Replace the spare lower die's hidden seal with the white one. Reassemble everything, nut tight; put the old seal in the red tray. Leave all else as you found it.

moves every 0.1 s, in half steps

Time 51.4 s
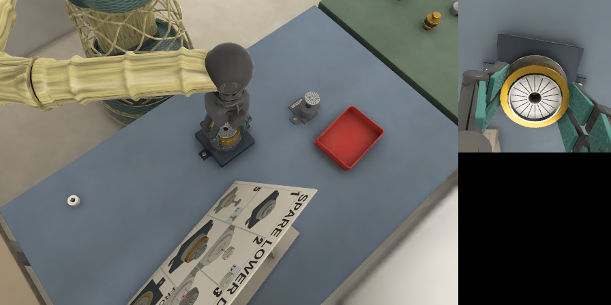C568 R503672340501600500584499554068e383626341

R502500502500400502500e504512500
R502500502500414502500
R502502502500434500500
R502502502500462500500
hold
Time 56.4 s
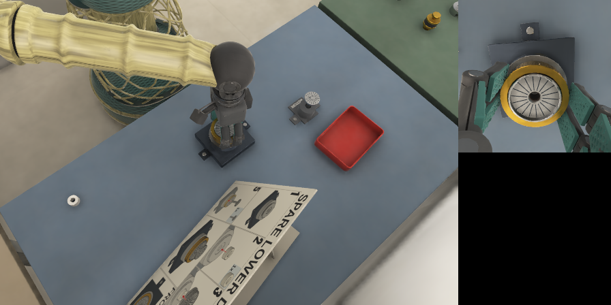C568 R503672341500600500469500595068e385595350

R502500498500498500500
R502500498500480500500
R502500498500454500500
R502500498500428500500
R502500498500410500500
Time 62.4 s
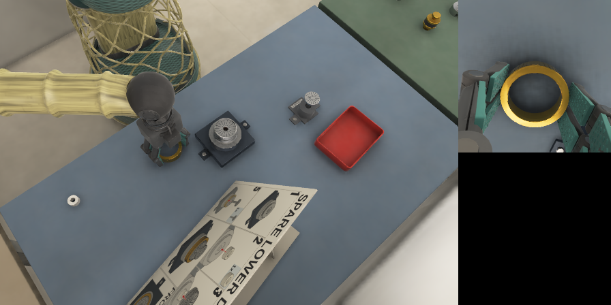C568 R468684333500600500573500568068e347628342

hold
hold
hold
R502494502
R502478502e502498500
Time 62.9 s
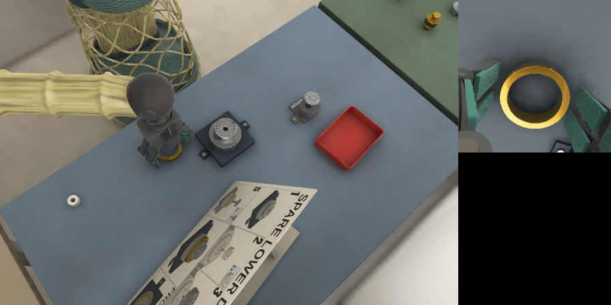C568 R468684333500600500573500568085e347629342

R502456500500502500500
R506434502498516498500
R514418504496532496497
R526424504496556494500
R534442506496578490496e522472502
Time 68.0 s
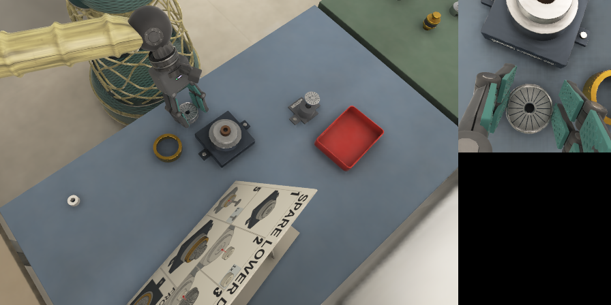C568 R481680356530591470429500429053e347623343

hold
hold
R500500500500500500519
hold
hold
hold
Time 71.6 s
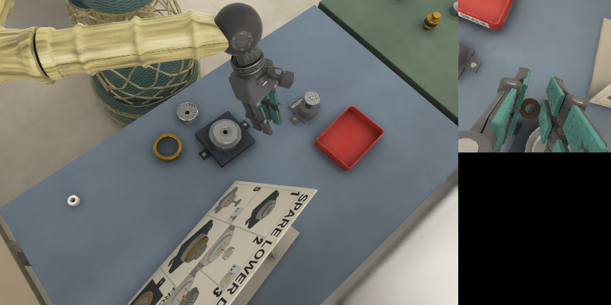C568 R529660340534590472436500423023e389615344

R610498504498492498500
R608500506498492498500
R610504506498490498500
R608506506498490498500
R606510506498492498500
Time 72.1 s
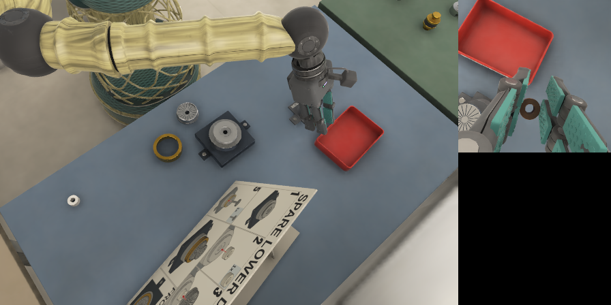C568 R559661341536590475443500418023e417616352

R606514506498492498500e598526544
R598522504498492498500
R584530504498494498500
R554530502498496496500
R526528500
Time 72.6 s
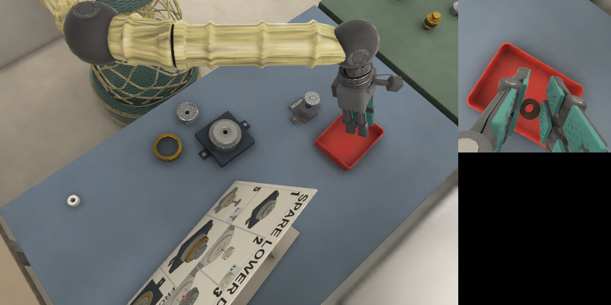C568 R583667342538590477449500414023e440623364

R506518498
hold
R500500500
hold
R500504500
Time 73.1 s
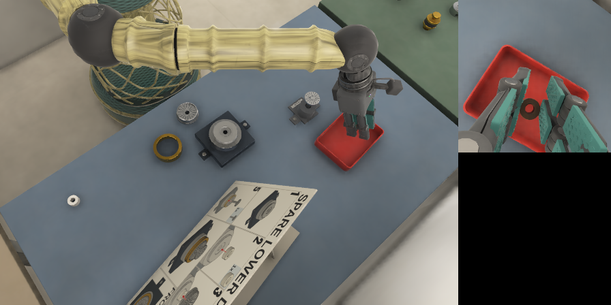C568 R584669342539589477449500414023e441625364

R500516500
R500530500
R500540500
R500542502
R500534502
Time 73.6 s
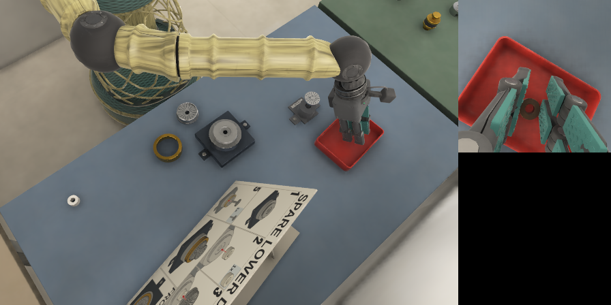C568 R584676342539589477449500414023e440628363

R500522500
R498510500
hold
hold
hold
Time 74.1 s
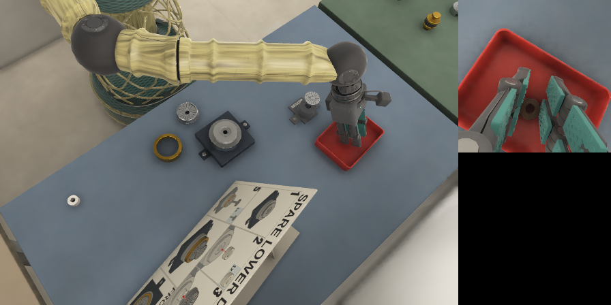C568 R583680342539589477449500414023e440630363

R500500500500500500517
hold
hold
hold
R500488500
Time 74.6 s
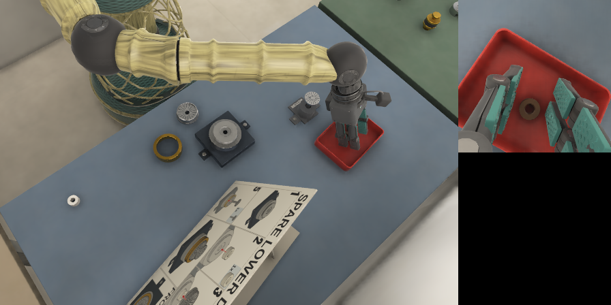C568 R583680342539589477449500414040e440630363

R500470500
R484454498500502500500
R458448492500504502500
R430454486502508502500
R412464482504512502500
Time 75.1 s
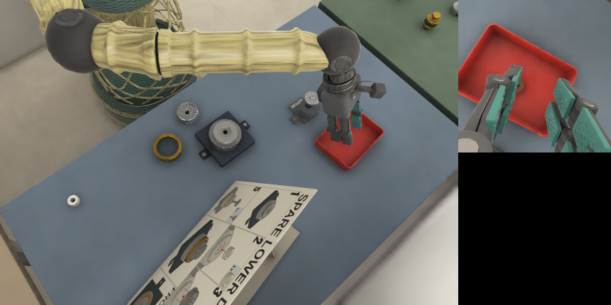C568 R572669340538589475445500417040e432623359

R400478480502512502500e412482456
R394486480502512502500e404490456
R394492480504514502500
R396496480504514502500
R394500480502514504500
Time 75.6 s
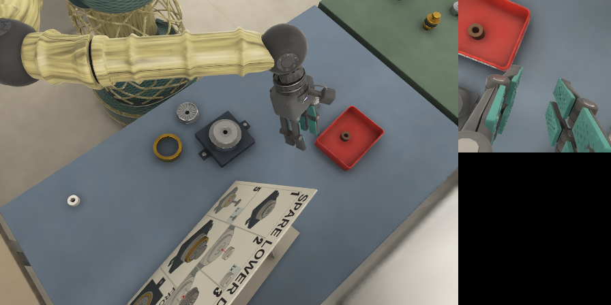C568 R544666334534590472435501424040e406619348

R392500478502514504500
R394500478502514502500
R394500476502514502500e406502482
R396502476502514502500e408506486
R394502476502514504500e408502490
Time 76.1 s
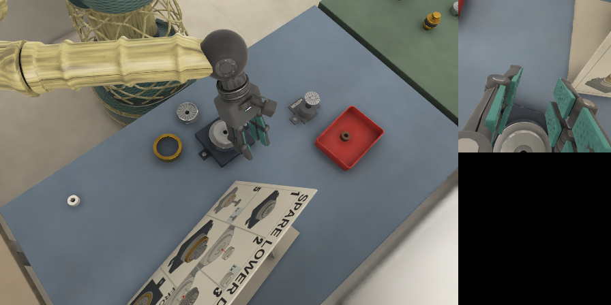C568 R515666328529590469425501433040e380618343

R394500474502514504500
R394500474502514502500
R394502472502514502507
R394500470502514502500e408508504
R398500470500514502510e408510508
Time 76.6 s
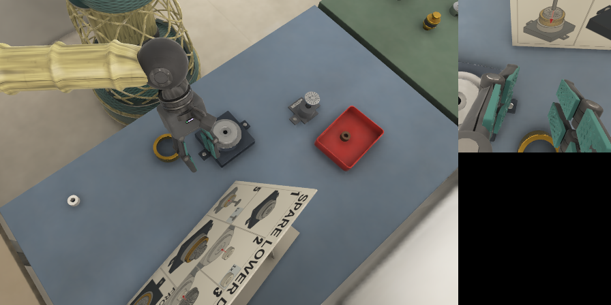C568 R489665321525591466418501442047e354618342

R396502468500514502500e408508512
R396500468500514502504e412510514
R400498468500514502500
R400500466500514500504
R400500466500514500500
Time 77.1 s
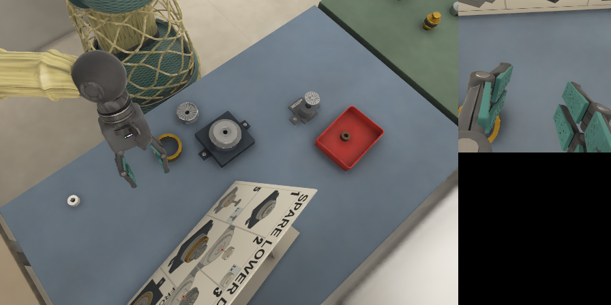C568 R457666311520591463411501455060e329621347

R398502466500514502503
R400504466500514502500e424520526
R398504464500514500505
R398508464500514500500
R404514468498514500506
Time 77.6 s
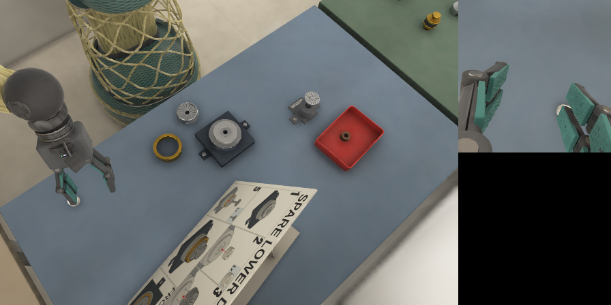C568 R429667301515591460406501467072e307625356

R414522472498512502500
R434524478498508502500
R462526486500506500500
R484520494
R496508498
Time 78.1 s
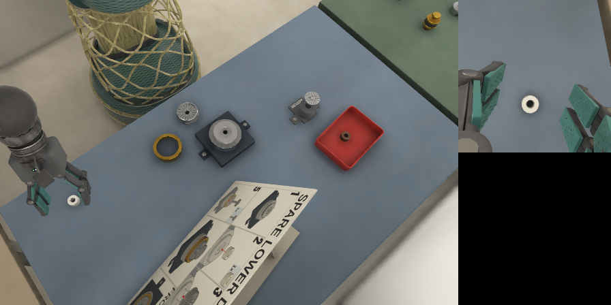C568 R417674297512590459404500472075e296629361

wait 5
R502498502
hold
hold
hold
R500516500498500500465
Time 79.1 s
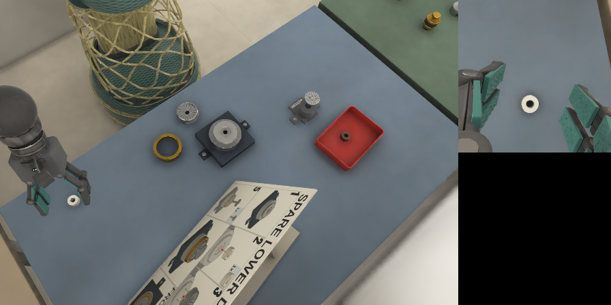C568 R417673297512590459404500472075e296629361

R500534498e496518500
R500538498
R500530500
R500516502
hold
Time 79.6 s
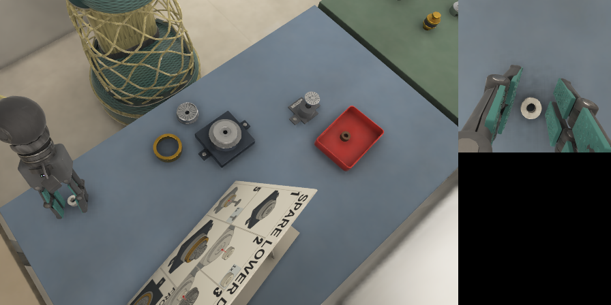C568 R417681297512590458404500472040e296632361

hold
R502498502500500500469
hold
hold
R500500500
R500496500
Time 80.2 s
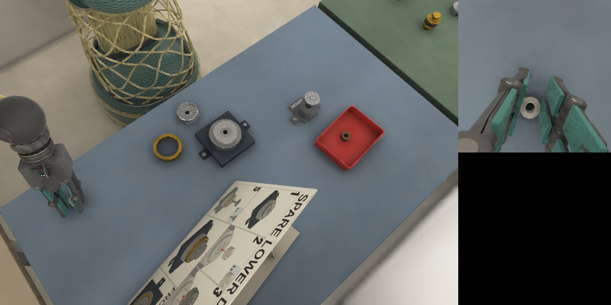C568 R417681297512590458404500472022e296632361

R502480502
R510460504500498500500
R530442516502494502500
R552436526502492502500
R572446534500490500500
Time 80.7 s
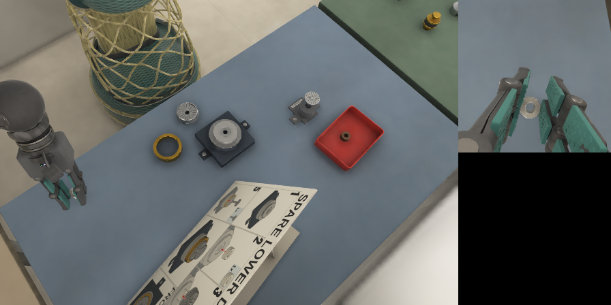C568 R423670300513590459405500469022e300628359

R582460540500486500500
R590470542502484500500e566480470
R594476544502484500500e568486470
R594484546500484500500
R594488546500484500500
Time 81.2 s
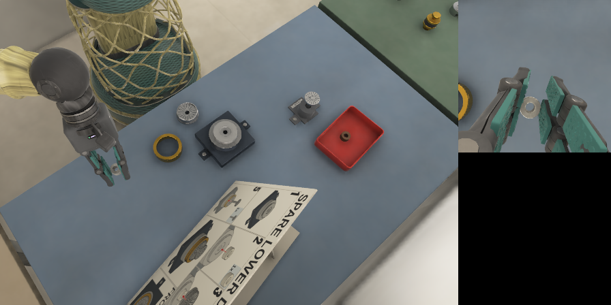C568 R447662311518591462410500456022e318622351

R594490544500484500500
R594494544500482500500
R592498546500482498500e574496480
R594498546500484498500
R594500544500484498500
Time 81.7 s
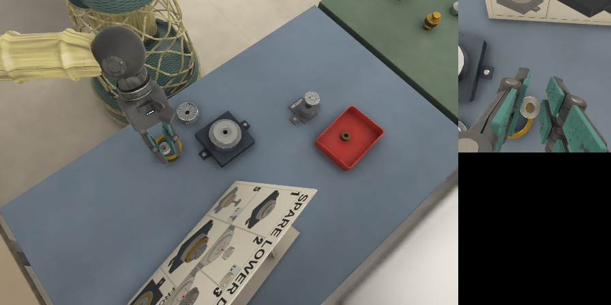C568 R473661323524591466418500442022e339618345

R592500544500484498500
R592502546500484498500
R592506544498484498500e582498492
R586512542498484498500e576504494
R574514536498486498500e564506496
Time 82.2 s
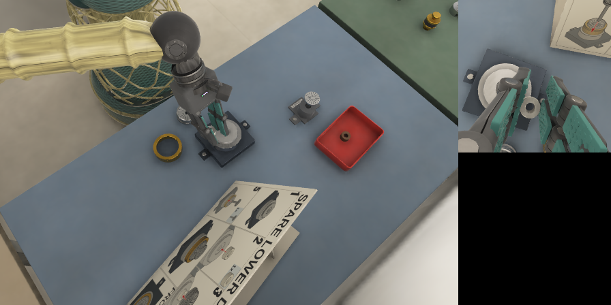C568 R498663335529591469428500431022e361616343

R550516524e546506498
R526518514500496498500e522510498
R510512506
R502504502
hold
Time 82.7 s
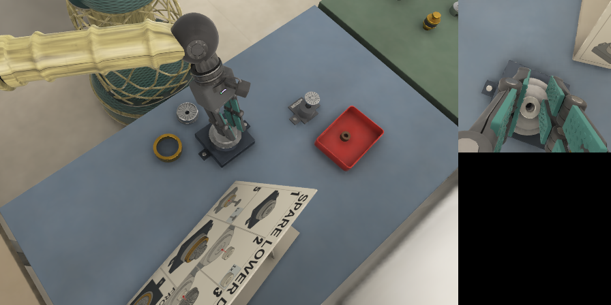C568 R505666339532590470431500428022e367617342

hold
R498508502
R498516502
R498518502
R500514500
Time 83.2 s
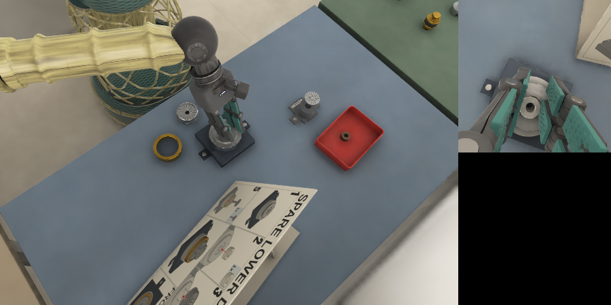C568 R505669339532590470431500428022e367618342

R500508500
hold
hold
hold
R502502502500500500518
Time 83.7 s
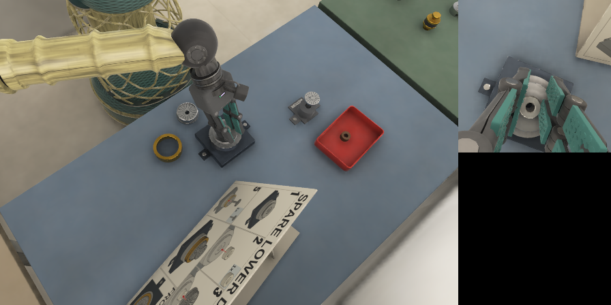C568 R505670339531590470431500428022e367619342

hold
hold
R500500500
R500492500
R500476500
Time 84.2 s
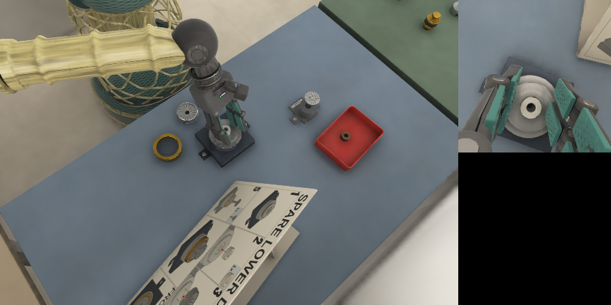C568 R505670339531590470431500428040e367618342

R492466506500500500508
R480466516
R460474528500500500522
R442486540500502500500e450498502
R430498550500502502519
